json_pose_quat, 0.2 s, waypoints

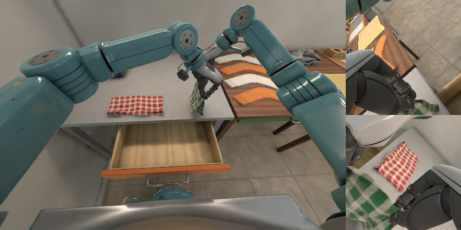R 590 -146 973, 0 0 -100, 1 100 0, 0, tips 16 37 125, 22 52 126, 4 49 126. L 482 -147 972, 0 0 -100, 0 100 0, 0, tips 12 -39 124, 22 -48 125, 4 -50 125. Base. Head -3 54. Camera 165 -4 1294, 58 -3 -81, -5 -100 0
{"right": {"position": [0.590, -0.146, 0.973], "rotation": [0.001, 0.003, 1.000, -0.001], "gripper": 0.000, "thumb": [0.016, 0.037, 0.125], "index": [0.022, 0.052, 0.126], "middle": [0.004, 0.049, 0.126]}, "left": {"position": [0.482, -0.147, 0.972], "rotation": [0.001, 0.000, 1.000, 0.000], "gripper": 0.000, "thumb": [0.012, -0.039, 0.124], "index": [0.022, -0.048, 0.125], "middle": [0.004, -0.050, 0.125]}, "base": [0.000, 0.000, 0.000], "head": [-0.051, 0.949]}

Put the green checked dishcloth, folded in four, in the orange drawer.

{"right": {"position": [0.567, -0.147, 0.986], "rotation": [0.000, 0.003, 1.000, -0.001], "thumb": [0.020, 0.077, 0.103], "index": [0.019, 0.027, 0.112], "middle": [0.006, 0.035, 0.118]}, "left": {"position": [0.459, -0.149, 0.985], "rotation": [0.000, 0.000, 1.000, 0.001], "thumb": [0.020, -0.078, 0.103], "index": [0.018, -0.024, 0.112], "middle": [0.005, -0.037, 0.118]}, "head": [-0.055, 0.942]}
